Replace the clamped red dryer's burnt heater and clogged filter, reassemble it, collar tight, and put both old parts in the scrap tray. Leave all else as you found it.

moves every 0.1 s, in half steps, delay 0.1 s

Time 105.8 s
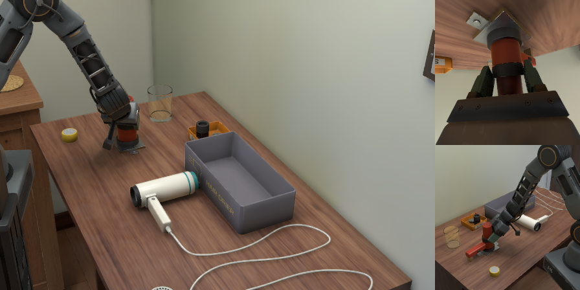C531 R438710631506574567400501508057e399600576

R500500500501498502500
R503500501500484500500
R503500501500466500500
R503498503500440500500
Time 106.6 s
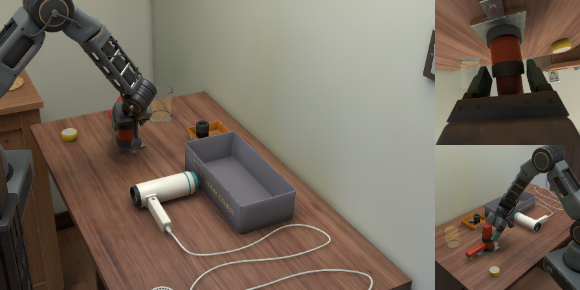C531 R439710632467574558413500450067e408608578

R501500504500406500500
R499500504500406500500
R501500502500412500500
R501500502500432500500
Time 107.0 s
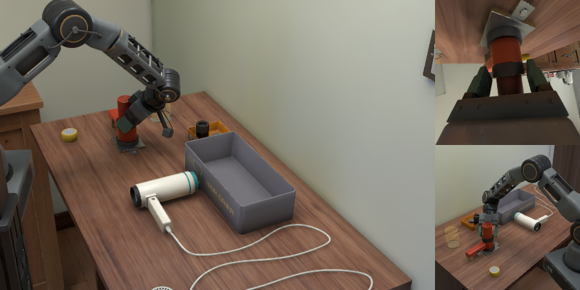C531 R440710633437574523466500406067e415620586

R499500503500456500478
R499500503500478500500
hold
hold
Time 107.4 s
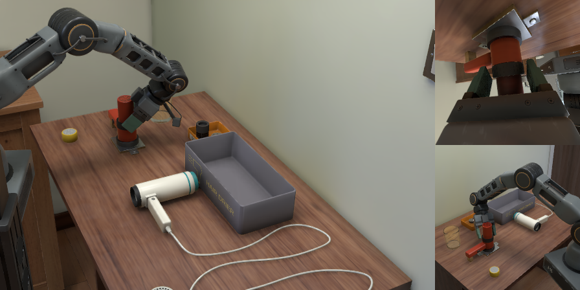C531 R440710633433574498503500400067e416627592

R500500500500500500500
hold
hold
hold
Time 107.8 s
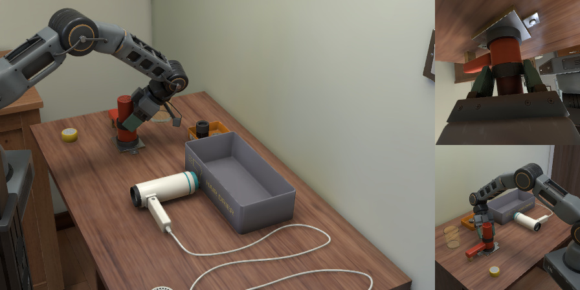C531 R440710633433574498503499400056e416627593

R500500500500502500500
R500500500500512500500
R500500500500524500500
R500500500500542500500
R499500498500558500500
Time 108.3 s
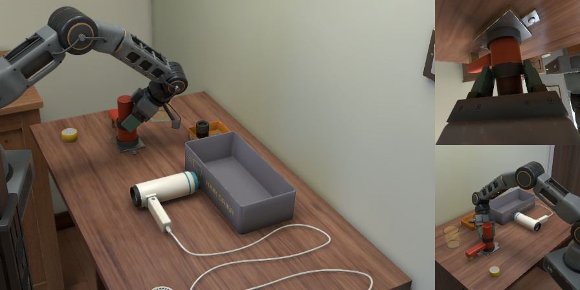C531 R440710633433574506491500400056e416626591

R499500498500566500500
R499500498500566500500
R499500498500564500500
R499500498500562500500
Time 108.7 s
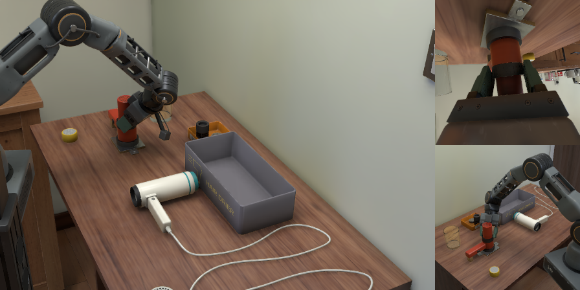C531 R440710632444574537445500417056e414617584

R499500498499550498500
R499500498499534498500
R499500498500530500500
R499500498500530500500
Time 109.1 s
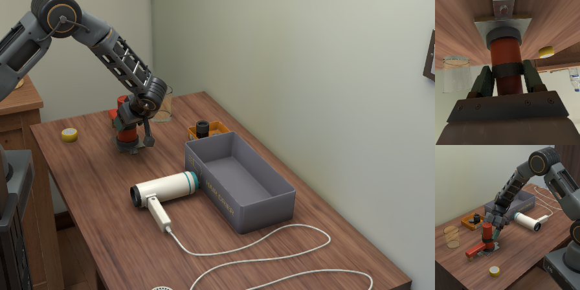C531 R439710632459574553420500440056e411611579

R500500500500528500500
R500500500500524500500
R500500500500516500500
hold
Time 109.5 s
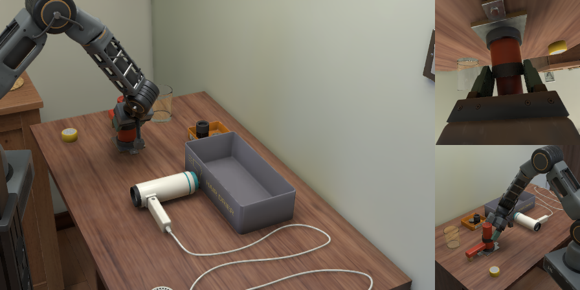C531 R439710632469574560411500455056e408608577

hold
R500498500499520498500
R497500499497534499500
R499500498498526501500
